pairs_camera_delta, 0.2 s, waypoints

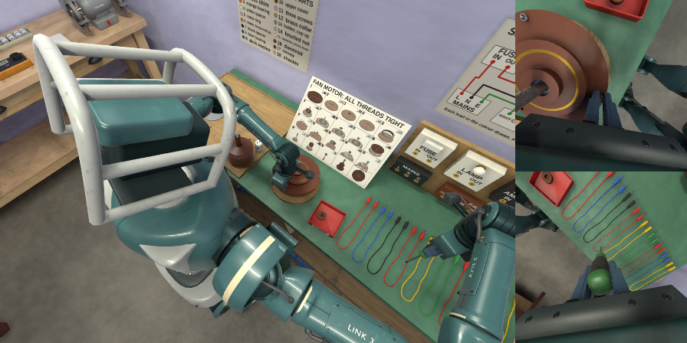R 459 201 629, 3 52 85, 94 -31 16, 29. L 100 56 941, 3 52 85, -57 71 -41, 8. Base. Camera 928, -3 -52 -85

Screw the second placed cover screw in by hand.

R: position x=+0 y=+0 z=+0 rotation rx=-0.3 ry=-0.3 rz=-0.5 grip=-28 | L: position x=-1 y=-2 z=+1 rotation rx=+1.5 ry=+14.5 rz=+23.9 grip=-1 | base forward=-1 left=+0 turn_left=+0.0
